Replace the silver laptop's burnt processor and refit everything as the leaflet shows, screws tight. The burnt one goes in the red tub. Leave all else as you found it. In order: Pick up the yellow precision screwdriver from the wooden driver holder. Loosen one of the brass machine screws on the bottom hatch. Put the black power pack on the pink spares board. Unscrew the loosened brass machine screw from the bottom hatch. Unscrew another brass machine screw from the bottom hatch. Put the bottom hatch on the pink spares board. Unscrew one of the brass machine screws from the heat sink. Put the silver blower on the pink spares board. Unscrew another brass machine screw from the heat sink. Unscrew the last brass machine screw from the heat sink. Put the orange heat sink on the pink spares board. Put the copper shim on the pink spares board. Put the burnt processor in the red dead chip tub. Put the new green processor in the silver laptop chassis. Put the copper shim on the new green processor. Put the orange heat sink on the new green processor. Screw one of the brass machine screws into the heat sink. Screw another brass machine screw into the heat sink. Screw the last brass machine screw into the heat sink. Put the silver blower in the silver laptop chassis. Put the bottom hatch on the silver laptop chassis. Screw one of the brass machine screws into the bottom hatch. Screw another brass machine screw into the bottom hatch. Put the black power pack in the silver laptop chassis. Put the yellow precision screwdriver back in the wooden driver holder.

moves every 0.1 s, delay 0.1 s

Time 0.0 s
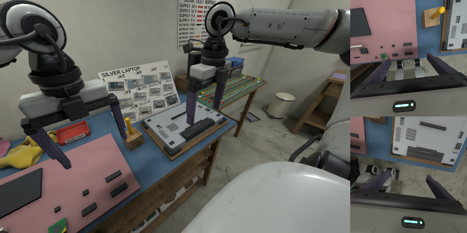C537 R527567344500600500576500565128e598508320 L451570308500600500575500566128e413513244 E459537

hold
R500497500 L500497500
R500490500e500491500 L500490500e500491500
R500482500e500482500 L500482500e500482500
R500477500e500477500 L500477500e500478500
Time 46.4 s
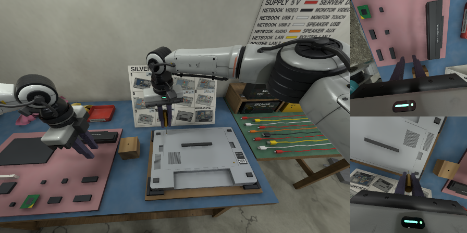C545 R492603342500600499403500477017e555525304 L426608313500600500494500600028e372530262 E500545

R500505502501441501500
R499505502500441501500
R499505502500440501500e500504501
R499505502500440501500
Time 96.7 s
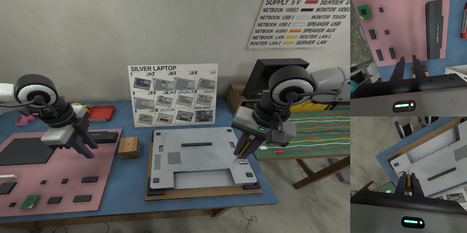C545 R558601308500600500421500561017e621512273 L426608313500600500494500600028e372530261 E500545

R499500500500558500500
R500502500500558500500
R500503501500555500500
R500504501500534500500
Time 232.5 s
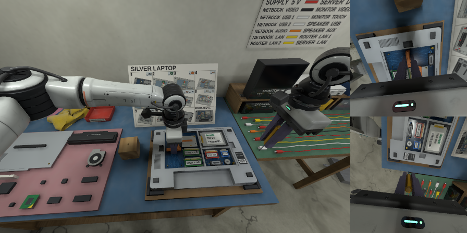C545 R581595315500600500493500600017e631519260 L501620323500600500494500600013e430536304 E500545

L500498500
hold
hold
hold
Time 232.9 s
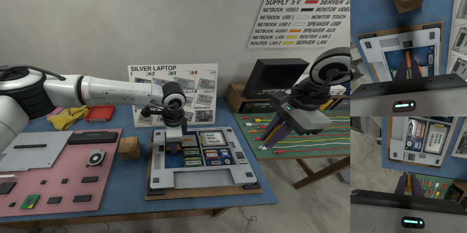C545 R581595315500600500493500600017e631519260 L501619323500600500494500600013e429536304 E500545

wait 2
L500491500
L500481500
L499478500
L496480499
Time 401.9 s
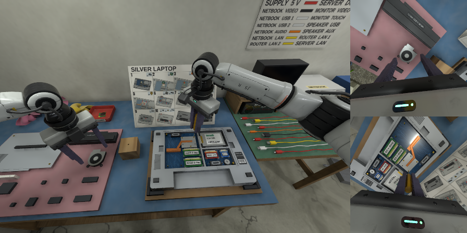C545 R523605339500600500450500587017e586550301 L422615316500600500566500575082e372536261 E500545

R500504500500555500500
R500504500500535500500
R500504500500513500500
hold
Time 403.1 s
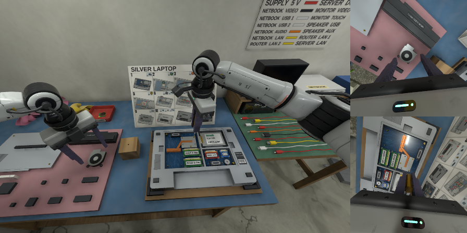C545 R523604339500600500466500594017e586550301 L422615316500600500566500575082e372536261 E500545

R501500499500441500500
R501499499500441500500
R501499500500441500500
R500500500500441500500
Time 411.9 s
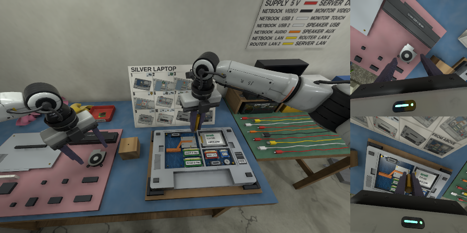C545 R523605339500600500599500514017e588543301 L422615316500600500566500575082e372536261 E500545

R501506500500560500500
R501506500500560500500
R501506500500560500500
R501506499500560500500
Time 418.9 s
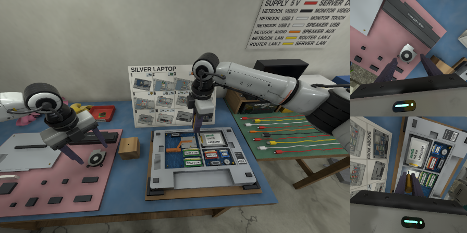C545 R524606339501600500504500400017e587546301 L422615316500600500566500575082e372536261 E500545

R499505500500560500500
R499505500500560500500
R499505500501560500500
R499504500501560501500
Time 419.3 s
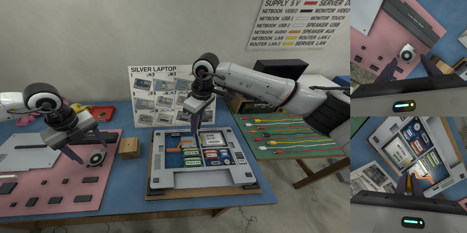C545 R524606339501600499425500433017e587547301 L422615316500600500566500575082e372536261 E500545

R499504500501560501500
R499504501500560500500
R499504501500559500500
R499504501500559500500
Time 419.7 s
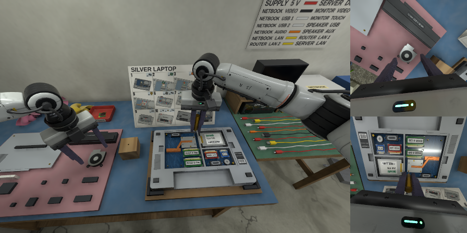C545 R523606339500600500401500516017e587549301 L422615316500600500566500575082e372536261 E500545

R499504501501560500500
R499504501501560500500
R500504501500560500500
R500504501500560500500
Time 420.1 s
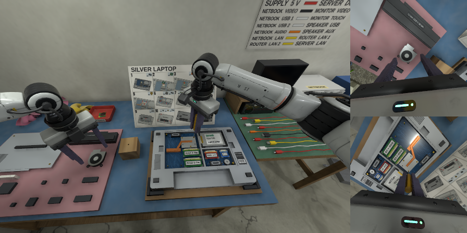C545 R523606339500600500441500581017e586551301 L422615316500600500566500575082e372536261 E500545

R500504501500556500500
R500504501500535500500
R500504500500513500500
hold
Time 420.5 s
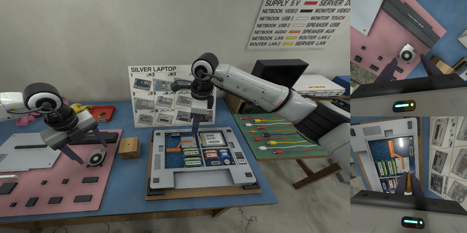C545 R523606339500600500521500598017e585553300 L422615316500600500566500575082e372536261 E500545

hold
R500499500
R500495500500496501500
R500494500500476501500
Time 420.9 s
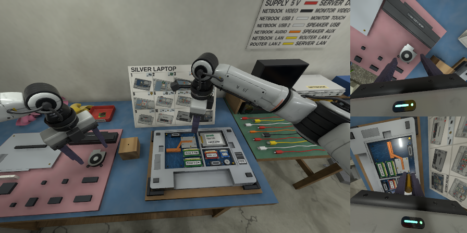C545 R523605339500600500523500597017e585553300 L422615316500600500566500575082e372536261 E500545

R500497500500454500500
R500500500500443499500
R500500499500441500500
R501500499500441500500
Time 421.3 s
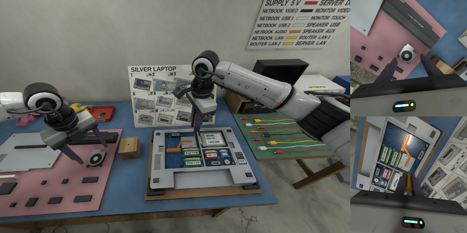C545 R523604339500600500456500590017e586551301 L422615316500600500566500575082e372536261 E500545

R501500500500442500500
R500500499500442500500
R500500499500441500500
R501500500500441500500
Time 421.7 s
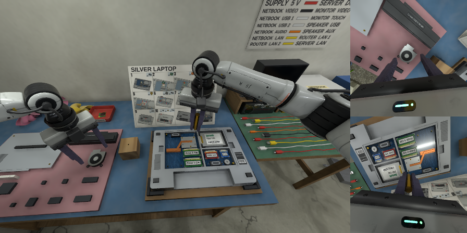C545 R523604339500600500403500523017e587549301 L422615316500600500566500575082e372536261 E500545

R501500501500441501500
R501500500500441501500
R501500500500441500500
R500500501500442500500
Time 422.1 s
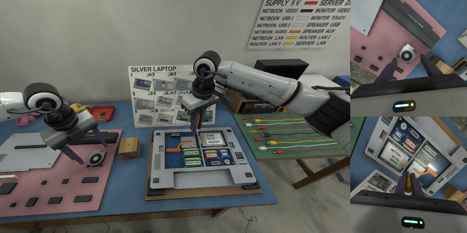C545 R524604339500600500421500438017e588547300 L422615316500600500566500575082e372536261 E500545

R500499501500442500500
R500500500500441500500
R500500500500441500500
R500500501500441500500
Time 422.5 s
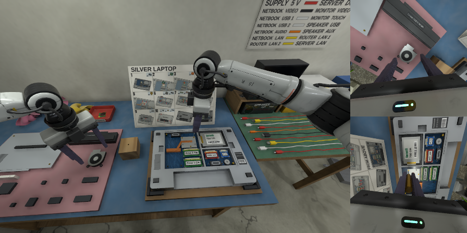C545 R524604339500600500498500400017e588545301 L422615316500600500566500575082e372536261 E500545

R500500501500441500500
R500500501500441500500
R500500501500442500500
R499500500500442499500
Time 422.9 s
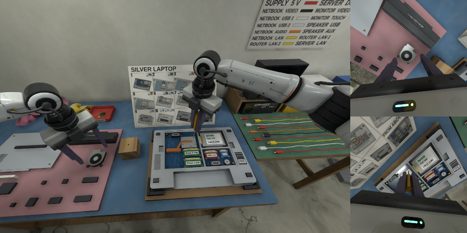C545 R524604339499600500577500436017e588544301 L422615316500600500566500575082e372536261 E500545

R499500500500441499500
R499499500500441500500
R500500500500441500500
R500501500500441500500
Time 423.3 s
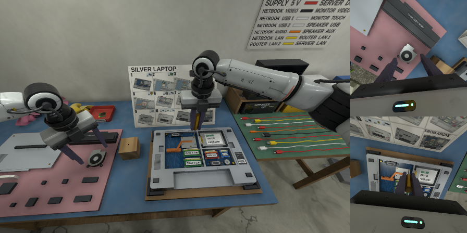C545 R523604339500600500598500519017e587543301 L422615316500600500566500575082e372536261 E500545

R500502500500445500500
R499504500500466500500
R500505500500492500500
R500505500500523500500
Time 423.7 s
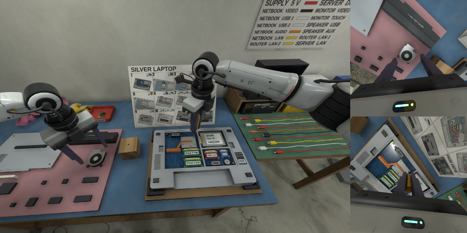C545 R523605339500600500569500573017e588542301 L422615316500600500566500575082e372536261 E500545

R501505500500547500500
R501506500500557500500
R501506500500559500500
R501506500500560500500
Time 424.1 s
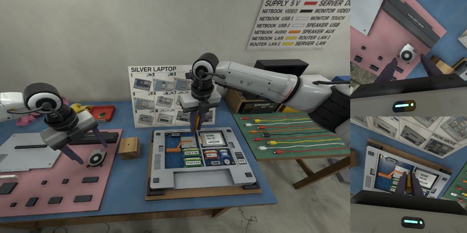C545 R523606340500600500597500525017e588543301 L422615316500600500566500575082e372536262 E500545

R501506500500560500500
R501506500500560501500
R500506499500560501500
R500506499500560501500
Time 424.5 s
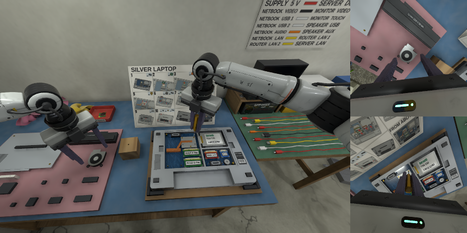C545 R524606340500600500573500432017e588544301 L422615316500600500566500575082e372536262 E500545

R500506499500560500500
R500506499500560500500
R500506499500560501500
R499506500500560501500e501511498
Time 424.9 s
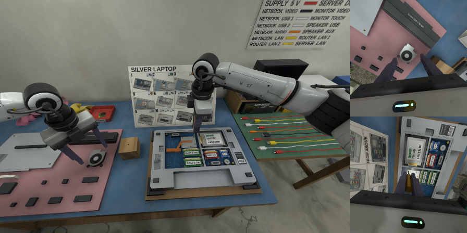C545 R524606339501600500493500400017e587546301 L422615316500600500566500575082e372536262 E500545

R499506500500560500500
R499506500500560500500
R499506500501560501500
R499506500501560501500
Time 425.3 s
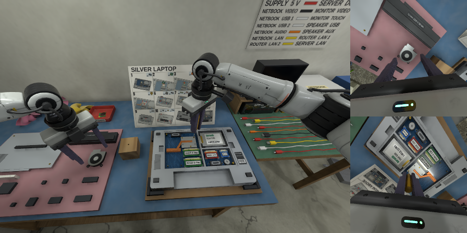C545 R524606339501600500418500442017e587548301 L422615316500600500566500575082e372536262 E500545

R499506500500560500500
R499506501500560500500
R499506501500560500500
R499506501501561500500
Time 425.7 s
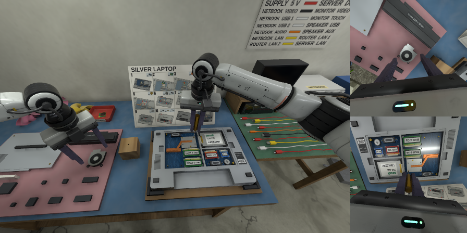C545 R523606339500600500404500526017e586551301 L422615316500600500566500575082e372536262 E500545

R500506501501561500500
R500506501500560500500
R500506501500560500500e501499500
R500506501500561500500
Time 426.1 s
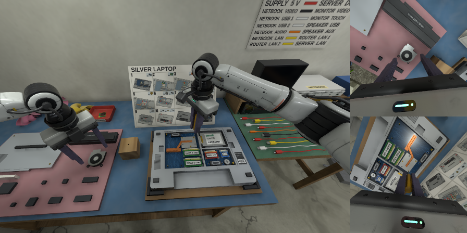C545 R523606339500600500459500591017e585553300 L422615316500600500566500575082e372536262 E500545

R500506501500557500500
R500506501500536500500
R500506500500514500500
hold
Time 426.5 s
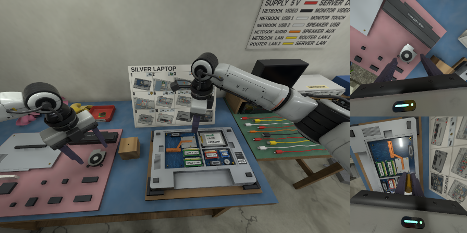C545 R523606339500600500522500598017e585552301 L422615316500600500566500575082e372536261 E500545

hold
L500509501500499500494
L500517501
L500519501
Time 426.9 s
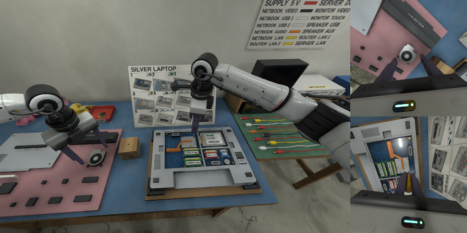C545 R523606339501600500523500597017e585553301 L422617316500600500566500575082e372536262 E500545

L500515501500499500500
L500512500
L500508500
L500504500
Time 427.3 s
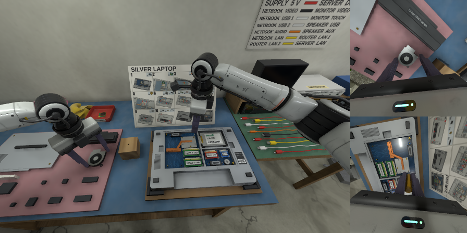C545 R523606339501600500523500597017e585553301 L422623316500600500565500576076e372538263 E500545

hold
L500501501
hold
L500500501500500500460
L501500500500500500460
L501500500500500500460
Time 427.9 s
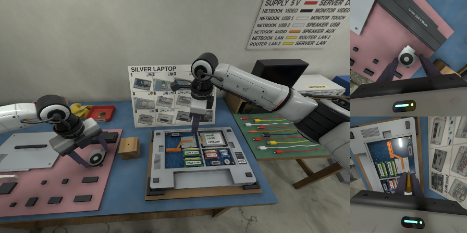C545 R523606339501600500523500597017e585553301 L422624316500600500565500576076e373538263 E500545

L500501501500500500490
L500500501499500500490
L500498501499500500490
L500495501
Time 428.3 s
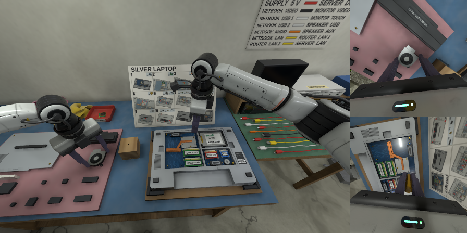C545 R523606339501600500523500597017e585553301 L423624316500600500565500576072e373538263 E500545

L500494500
L500494500
L500494500
L500495501
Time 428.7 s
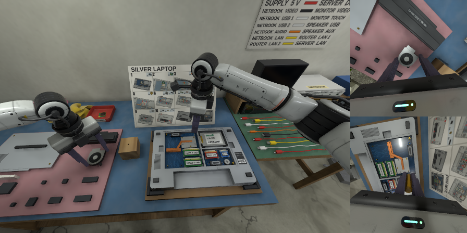C545 R523606339501600500523500597017e585553301 L423621316500600500565500576072e373538263 E500545

L500497501
hold
hold
hold
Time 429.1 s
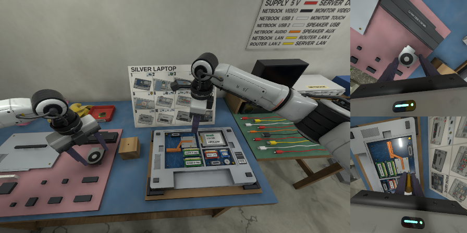C545 R523606339501600500523500597017e585553301 L423620316500600500565500576072e372537263 E500545

hold
hold
hold
R501499500 L500491501
R501491500 L500481501
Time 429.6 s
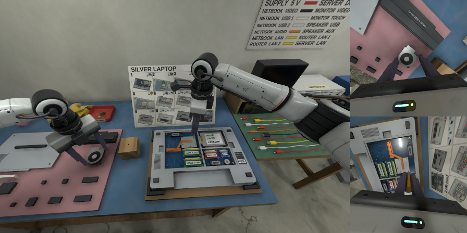C545 R523606339501600500523500597017e585553301 L423620316500600500565500576072e372537263 E500545

R502480499500498501500 L500477500
R506474497500495500500e506482501 L500479499
R522481491500495500500e524481494 L503482499
R538491484500495500500e541484485 L508485500
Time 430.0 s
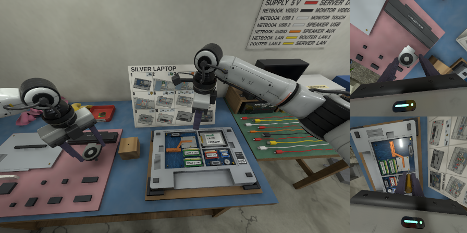C545 R524599339500600500520500598017e587548301 L423611316500600500565500576072e372535261 E500545

R549498479499494500500e549489477 L521489499
R552499478499494500500e548495472 L535494499
R552500477499495500500e544498469 L548498499500501500500
R552501477499495500500 L557500499
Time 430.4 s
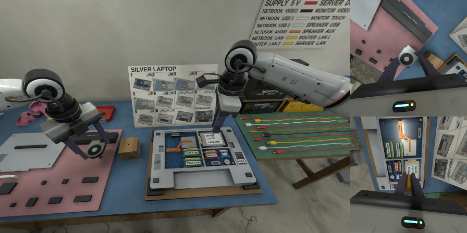C545 R544596331500600501512499599017e607544291 L431606316500600500565500576072e375533267 E500545

R553501478499494499500 L561500499
R551500479499494499500 L561500498
R545500481499495500500 L561500498e541497537
R539500483499495500500 L561501498e545495534
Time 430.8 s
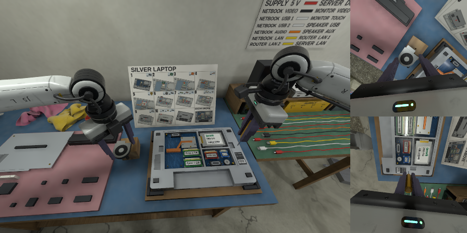C545 R566596321500600501503499600017e624543275 L457606315499600499566501576072e389533284 E500545

R531500487499494499500 L561500499
R522500491500495499500 L560500499
R511500495500497500500 L557500499501501499500
L550501498
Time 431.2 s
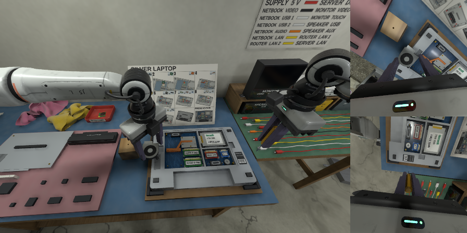C545 R580596315500600500495500600017e632542262 L484606315499600499566501576072e411531299 E500545

L537503499
L524507500
L513513500
L506517500
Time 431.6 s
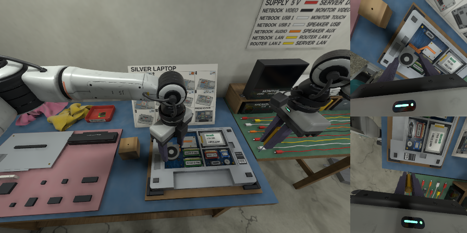C545 R581596315500600500494500600017e632542261 L501608314500600500566500575072e427532304 E500545

L502519500
L500518500
L500511500
hold
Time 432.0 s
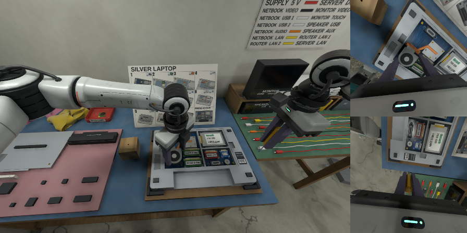C545 R581596315500600500494500600017e632542261 L503616314500600500566500575072e429537304 E500545

hold
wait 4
L500502500
L499504500500499500500
L499504500
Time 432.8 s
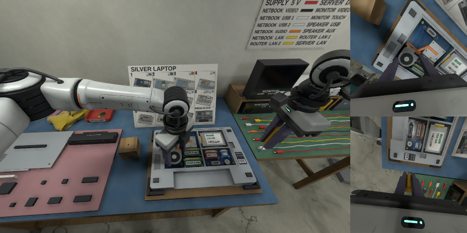C545 R581596315500600500494500600017e632542261 L502617314500600500566500575072e429537304 E500545

L500503500
L500503500
L500503500
L500503500
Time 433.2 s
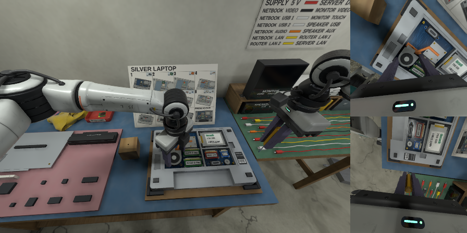C545 R581596315500600500494500600017e632542261 L502618314500600500566500576072e429538304 E500545

L500503500
L500503500
L500503500
hold
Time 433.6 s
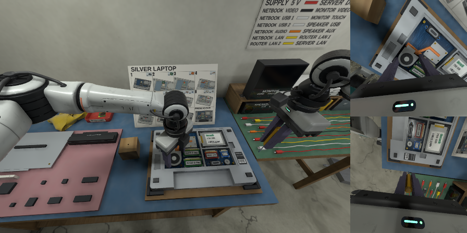C545 R581596315500600500494500600017e632542261 L502620314500600500565500576072e429539304 E500545

hold
L500501500499500500510
L500501500500500500505
hold
hold
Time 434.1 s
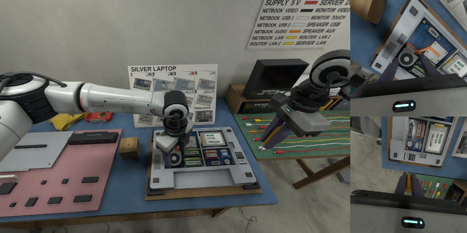C545 R581596315500600500494500600017e632542261 L502620314500600500565500576080e429539304 E500545

hold
hold
L499498500
L499492500
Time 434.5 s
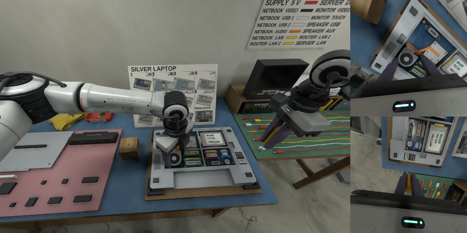C545 R581596315500600500494500600017e632542261 L502620314500600500565499576077e429539304 E500545

L499482500
L498473500
L487475501499498501460
L469485503499495500460
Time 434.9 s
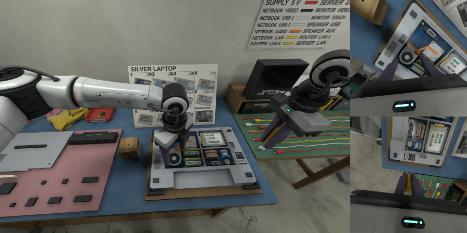C545 R581596315500600500494500600017e632542261 L502613314500600500565500576077e428535304 E500545

L452494505500493500460e456492487
L442498505500492500460
L439500505499492500480
L438500506499491501500
